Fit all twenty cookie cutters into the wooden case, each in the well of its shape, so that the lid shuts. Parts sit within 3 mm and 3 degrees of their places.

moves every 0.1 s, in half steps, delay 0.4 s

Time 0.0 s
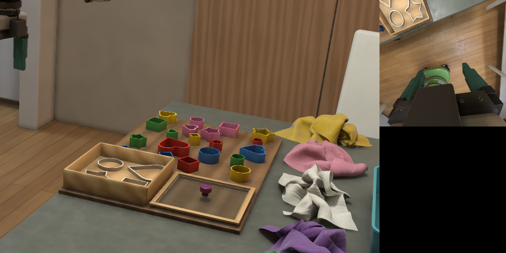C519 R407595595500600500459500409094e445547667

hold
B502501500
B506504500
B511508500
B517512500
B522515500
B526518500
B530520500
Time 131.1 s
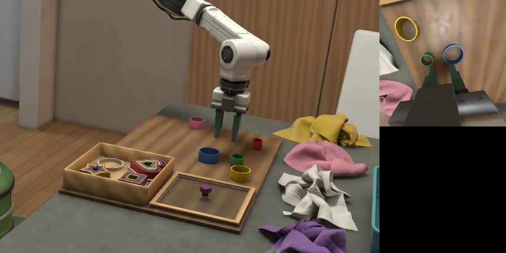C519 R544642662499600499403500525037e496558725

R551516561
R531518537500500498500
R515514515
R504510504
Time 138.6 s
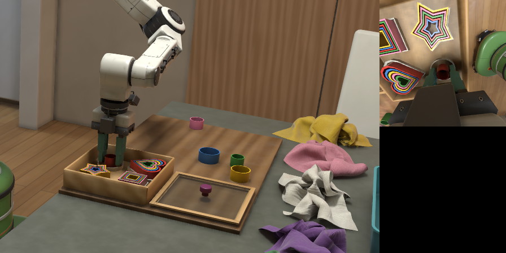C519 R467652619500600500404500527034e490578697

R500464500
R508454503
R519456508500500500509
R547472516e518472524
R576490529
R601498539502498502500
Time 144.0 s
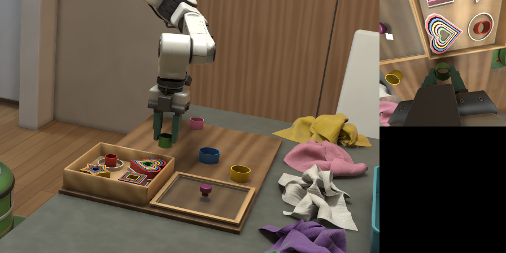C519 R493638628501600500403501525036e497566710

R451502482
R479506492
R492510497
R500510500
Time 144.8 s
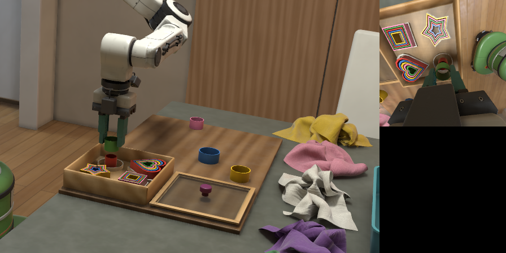C519 R467640618500600500404500526036e494573696

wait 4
R500508502
R500516504
R500520504
R500524502
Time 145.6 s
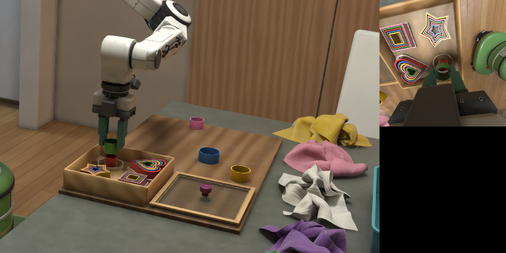C519 R467641618500600500404500526036e494573696

R500530500
R500534498
R500528500
R498516500500500500506
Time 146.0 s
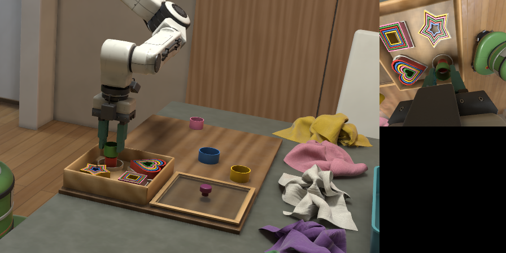C519 R467644619500600500403500526036e492575697

R500506500
hold
hold
R500500500
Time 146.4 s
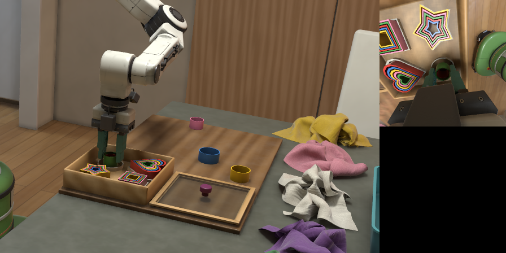C519 R467651619500600500404500526036e491577697

hold
hold
R500482500
R500464502
R505454508
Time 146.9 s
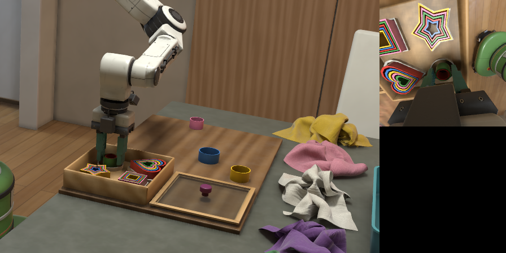C519 R467651619500600501404500526042e491578697

R510456519500500500508
R524472546
R540490574e507474581
R550500597e501468606
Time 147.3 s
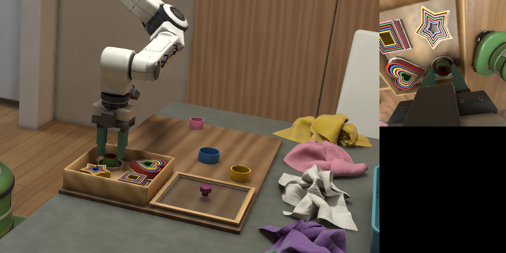C519 R468645620500600500404500526042e492575698

R557500609e492464620
R562500616500498500500e483460623
R562500616e476456616
R560500616
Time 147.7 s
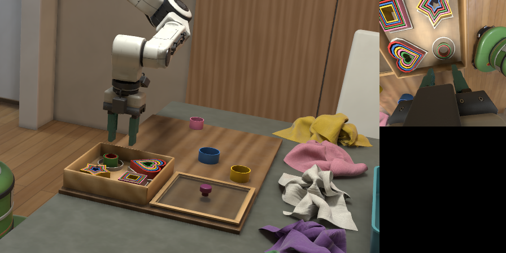C519 R475642634500600500404500526050e494570714

R562500616
R562500616
R562500616
R562498616
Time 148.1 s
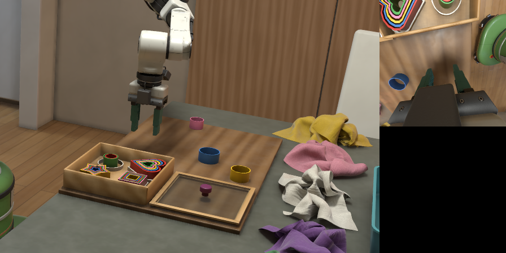C519 R489642659500600500403500526050e488561739

R562498616
R560500616
R560502616500498500500e462470545
R557506609e469476533
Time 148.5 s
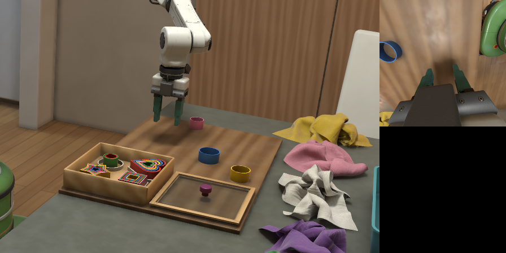C519 R502642684500600500403500526050e478552757

R552508599
R538514572
R524518542
R512516519
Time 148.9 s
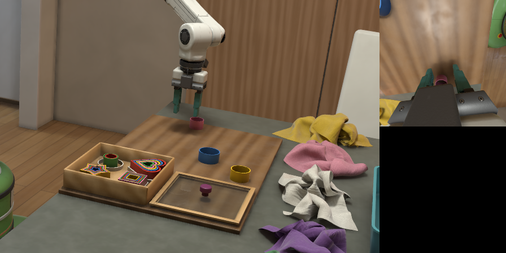C519 R515642709500600500403500525050e470546767

R503510506
hold
R500500498500500500500
hold
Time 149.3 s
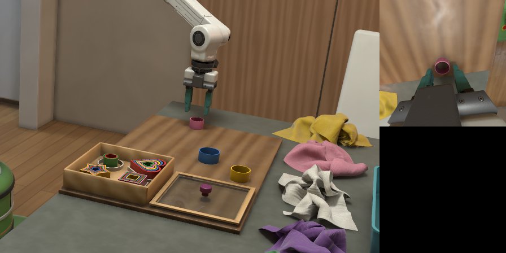C519 R521646720500600500403500525050e467547769

R500500500
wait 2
R500510500
R500522500
R500530500
R500532498500500500490
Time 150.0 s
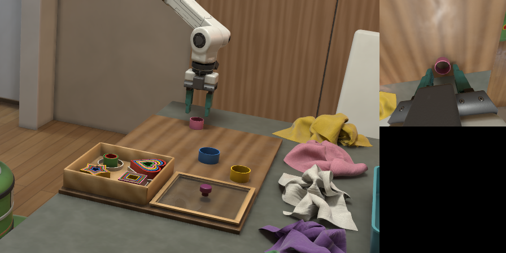C519 R521646720500600500403500525050e467547768

R500524498
R500512500
hold
hold
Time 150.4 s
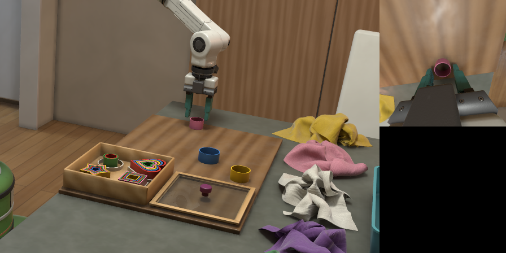C519 R521651720500600500403500525050e468551767

hold
hold
R498484500
R498462500
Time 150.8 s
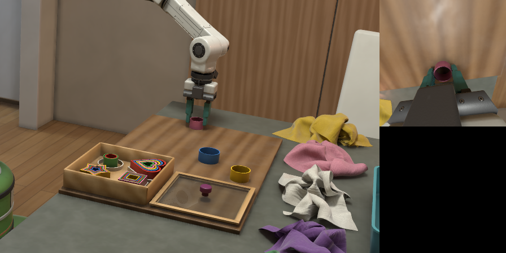C519 R521654720500600500403500525043e468552766

R498438496e501456516
R495426488
R481442464
R465468437
R450488407
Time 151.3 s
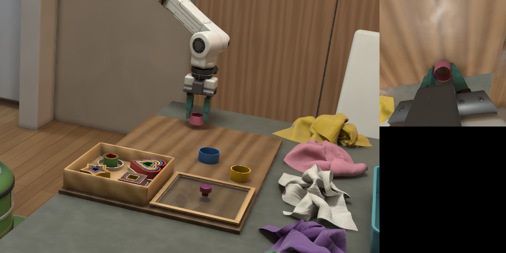C519 R521646720500600500403500525043e467547768

R441496390e539510467
R436500382500502500500
R436500380
R434500380
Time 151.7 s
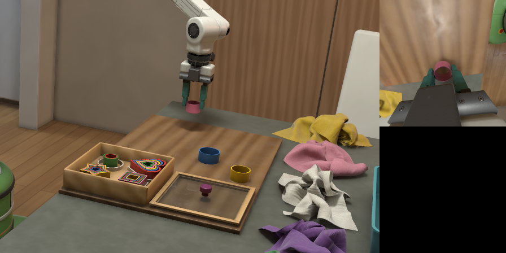C519 R514638707500600500403500525043e470544768

R434500380
R436500382
R436500382
R436500382e545540394
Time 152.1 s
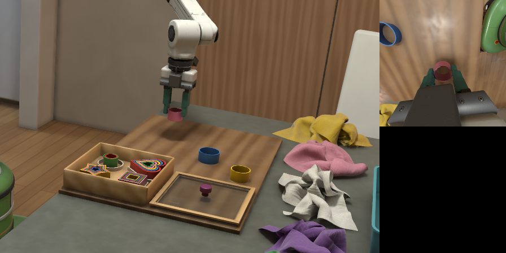C519 R500638681500600500403500525043e481550756

R436500380500502500500
R436500382
R436500382
R440498388
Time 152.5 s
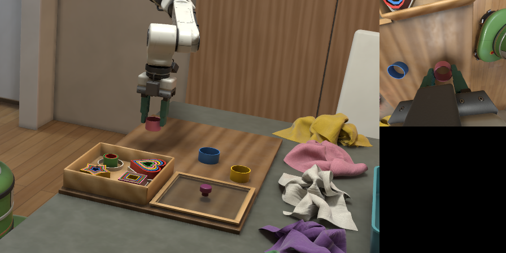C519 R486638656500600500403500525043e491559736

R447500399
R460500426
R474502456e501506448
R488506481e500502476
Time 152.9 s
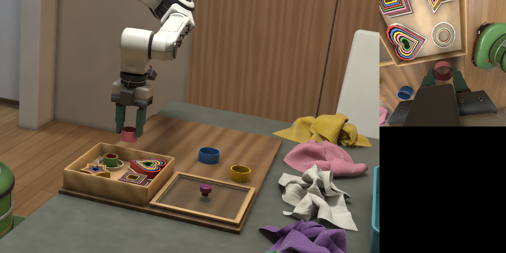C519 R473638630500600501404500526043e495568709

R497510494
R500510500
R502508500
hold
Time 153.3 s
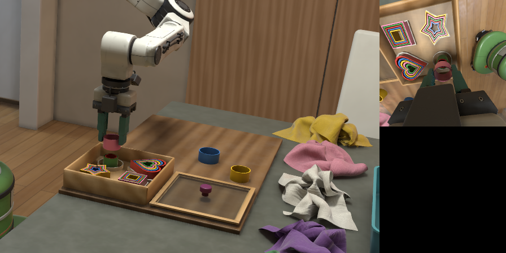C519 R467639619500600501404500526043e495571696

R500502500
hold
hold
hold
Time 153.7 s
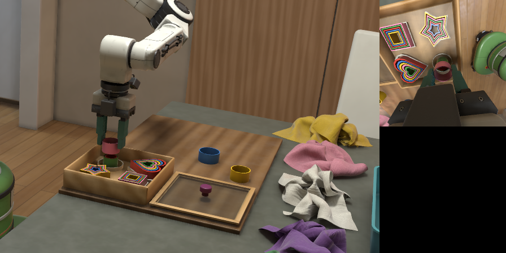C519 R467641619500600500404500526043e495572696

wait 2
R500506502
R502514502
R502522500
R500524500
R500530500
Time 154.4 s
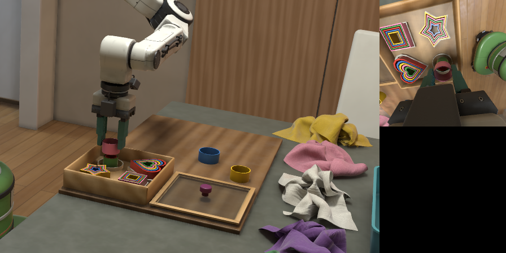C519 R467641619500600500404500526043e494572696

R500532500
R500526500
R500516500500500500506
hold
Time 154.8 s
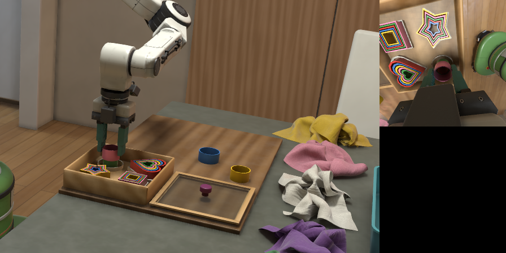C519 R467647619500600500404500526043e493574696

R500502500
hold
hold
hold
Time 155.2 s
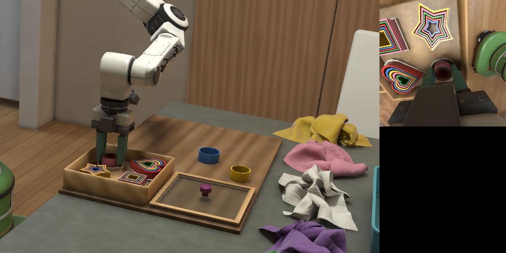C519 R467651619500600500404500526047e492576696

R500482500
R502464500
R508454501
R520458502500500500509
R550474504
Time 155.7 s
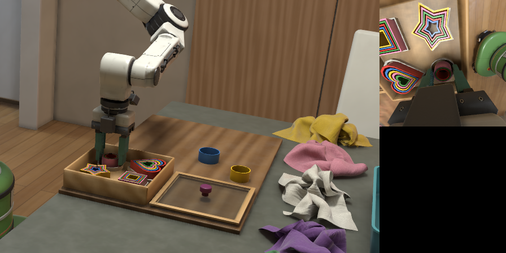C519 R467651619500600500404500526049e492576696

R580490507
R606498509e516470521
R618500510e516468519
R624500511
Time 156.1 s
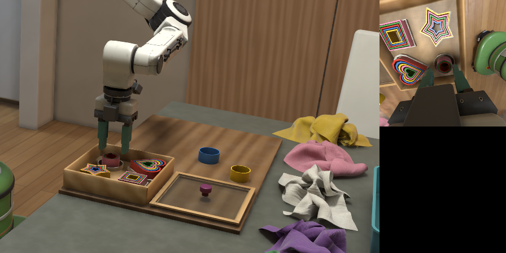C519 R470642619500600500404500526049e495571698

R626500511
R626500511
R624498511
R624498511500498498500e512480479
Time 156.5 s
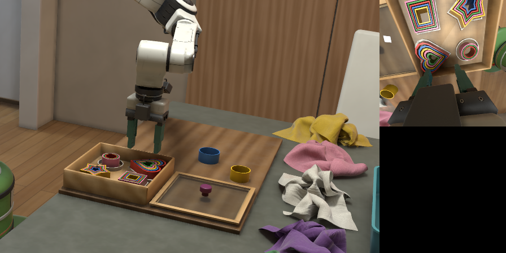C519 R494642621500600500404500526058e498565702

R622500511e511482469
R616504510e507486461
R604510509e504488452
R578514507
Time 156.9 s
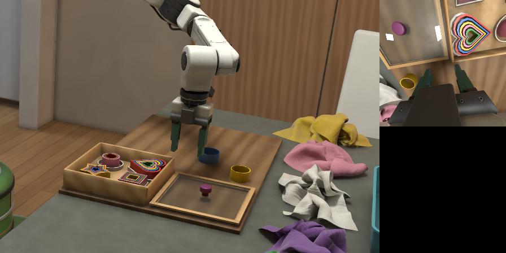C519 R521642624500600500403500526058e500562700

R548518504
R520516500
R506512499
hold
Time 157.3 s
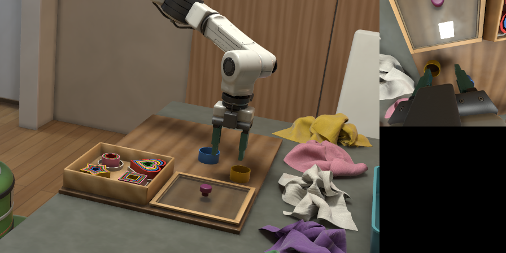C519 R545643626500600500403500525058e501559690

hold
hold
R500510500500498500500
R502522500
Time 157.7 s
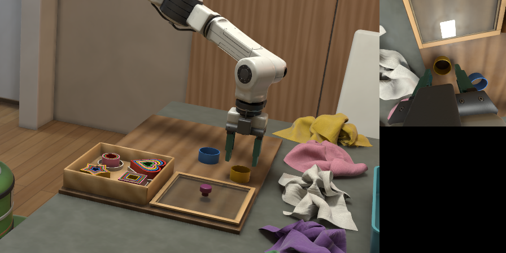C519 R549646626500600500403500525058e500560687

R502532500
R500536500498500500489
R498526500
R500510500
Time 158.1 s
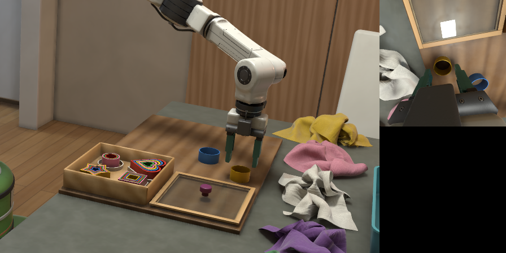C519 R549648626500600500403500525058e500561686

R500502500
hold
hold
hold
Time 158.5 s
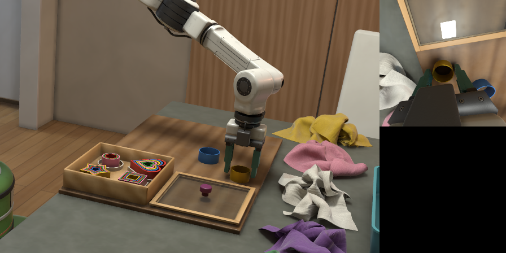C519 R549654626500600500403500525058e498564683

hold
hold
R500482500
R498460500
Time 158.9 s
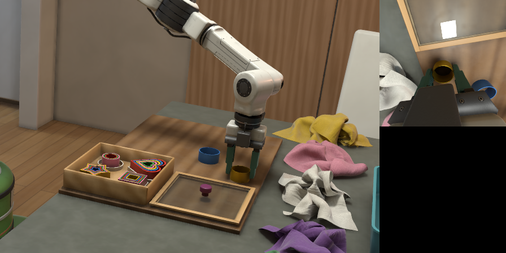C519 R549654626500600500403500525050e498564683

R496438500
R486428499e519468540
R462442497e514474543
R432466494e506490545
R400486491
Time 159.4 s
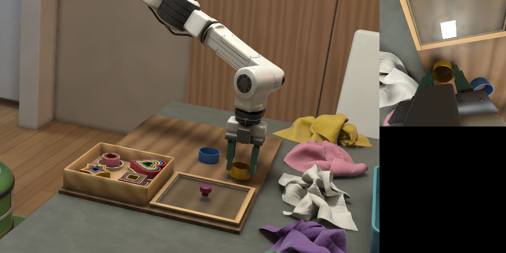C519 R549649626500600500403500525049e500561688

R380494490
R370498489
R369500489502502502500e492516519
R369500487e493514507
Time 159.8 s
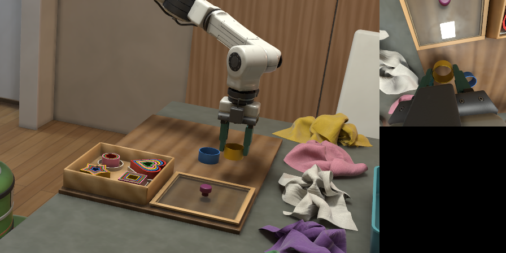C519 R539638625501600500403501525049e502558698

R369500487e492516499
R369500489e489522491
R369500489e489524483
R376500489500502502500
